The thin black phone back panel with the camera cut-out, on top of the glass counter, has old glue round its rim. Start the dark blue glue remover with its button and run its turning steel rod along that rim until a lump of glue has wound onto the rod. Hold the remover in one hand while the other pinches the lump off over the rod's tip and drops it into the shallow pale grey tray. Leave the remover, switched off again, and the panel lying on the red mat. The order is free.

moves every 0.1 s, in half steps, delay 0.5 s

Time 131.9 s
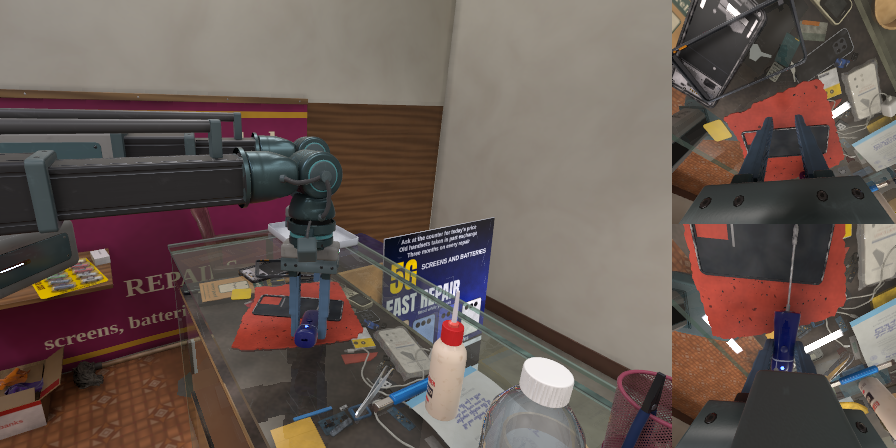C518 R493586377499600491599500490029e471523371 L489586424499599489600500490031e466523423

R494496499
hold
R496496500
hold
R497496498
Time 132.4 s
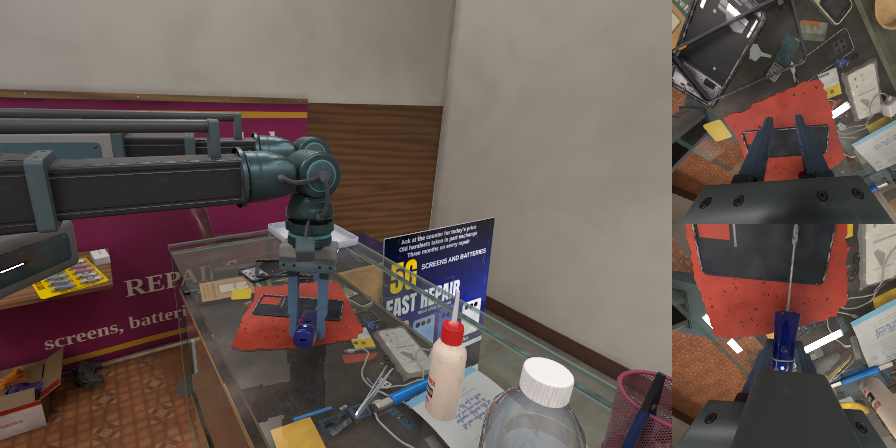C518 R493586377499600491599500490029e471523371 L489586424499599489600500490031e466523423

hold
hold
R497496498
hold
R495496497
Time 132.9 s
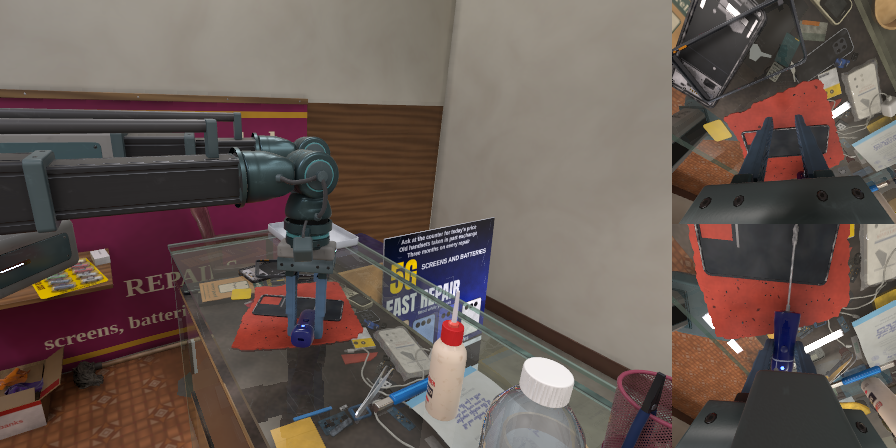C518 R492586377499600491599500490029e470523372 L489586424499599489600500490031e466523423

R494496499
hold
hold
R497496498
hold
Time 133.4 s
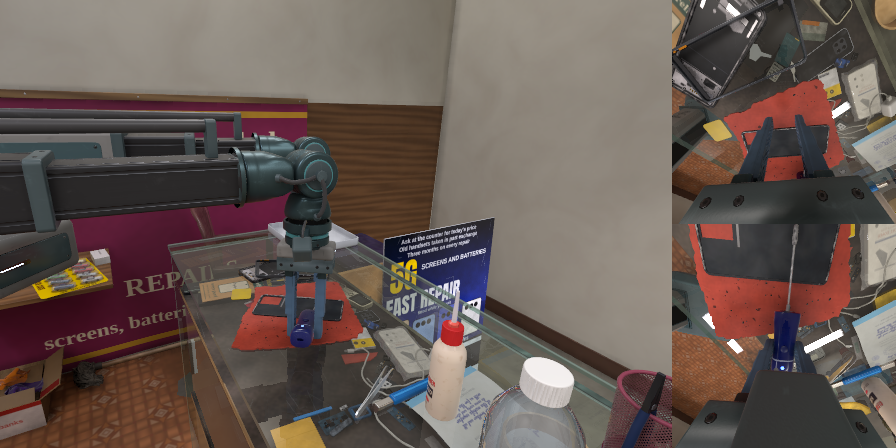C518 R492586377499600491599500490029e470523372 L489586424499599489600500490031e466523423

hold
hold
R484498500513500498500
R470498503525500497500
R465496504533500496500
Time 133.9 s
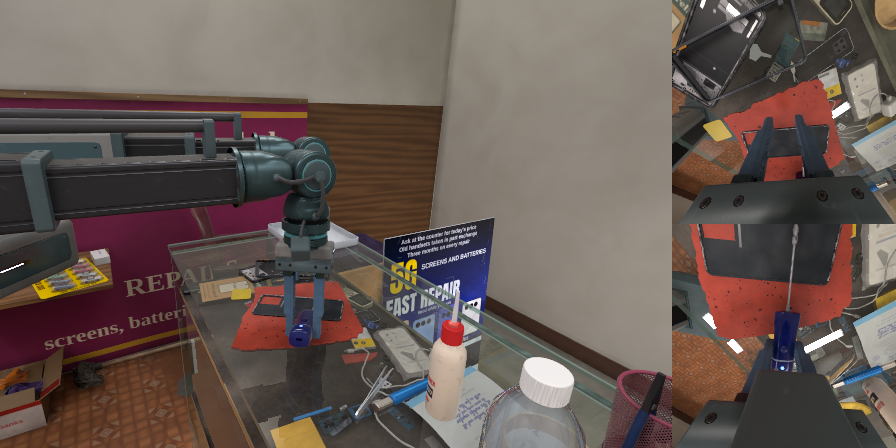C518 R491586377499600491599500490029e469523372 L489586424499599489600500490031e466523423

R466492505530500497500
R480492502520500498500
hold
R498496499
hold
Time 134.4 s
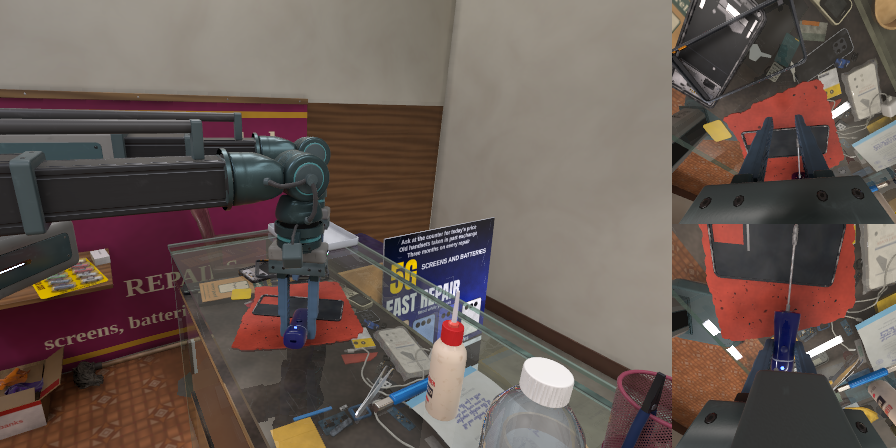C518 R488586377500600500599500490029e466523367 L489586424499599489600500490031e466523423

hold
hold
hold
hold
hold
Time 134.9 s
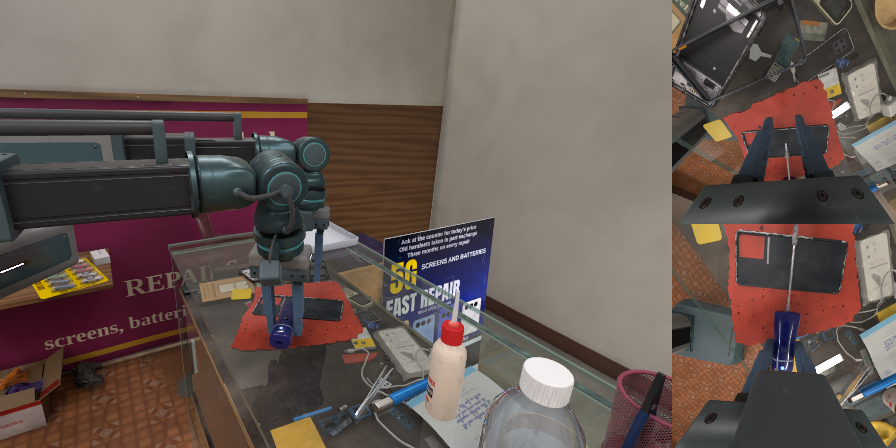C518 R484586378502599514599500490029e460523359 L489586424499599489600500490031e466523423

hold
L494496475
L492496451
L491496438
L491496445
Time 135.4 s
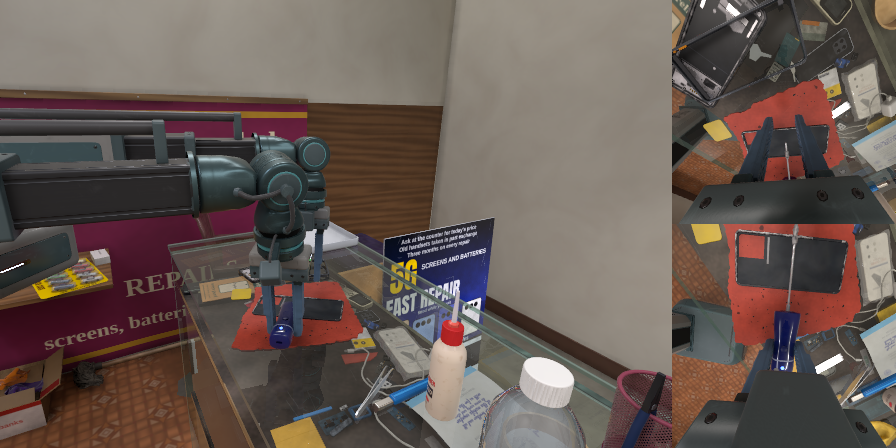C518 R484586378502599514599500490029e460523359 L489586424499599489600500490031e466523423

L495496466
hold
hold
hold
hold
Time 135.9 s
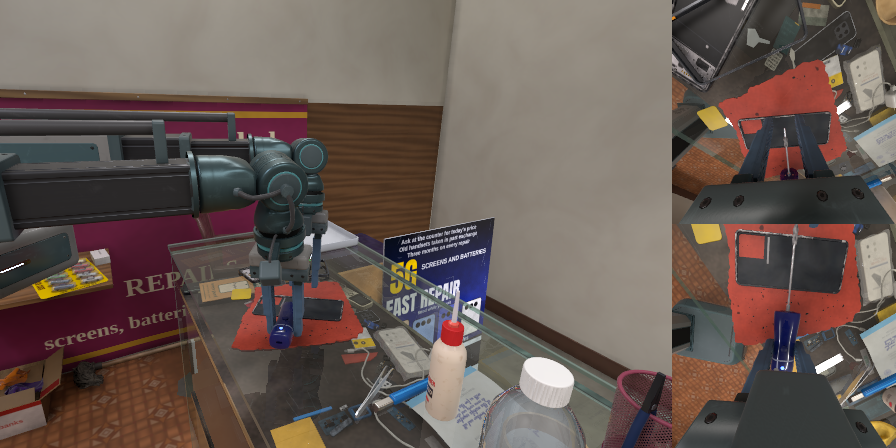C518 R484586378502599514599500490029e460523359 L488586416499599489600500490031e464523416

L497496498500502500497
L497496498500502500497
hold
hold
L498496499501500498497
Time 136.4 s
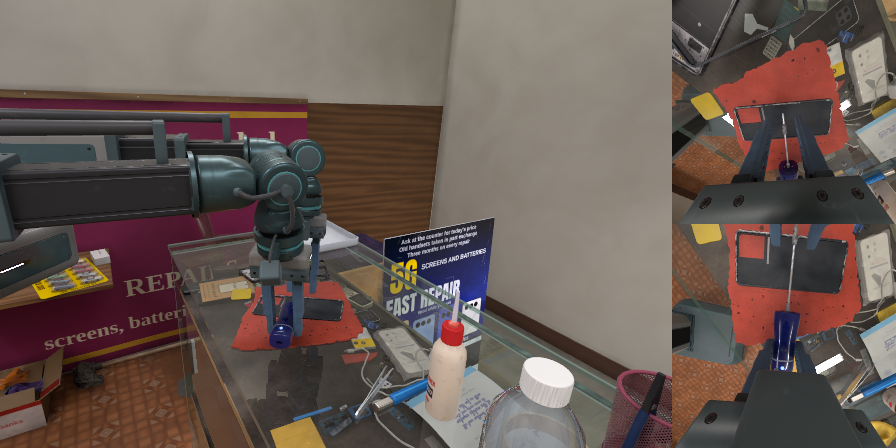C518 R484586378502599514599500490029e460523359 L487586412499599489600500490031e464523413

hold
L498496499500500500497
hold
L497496498500500500497
hold
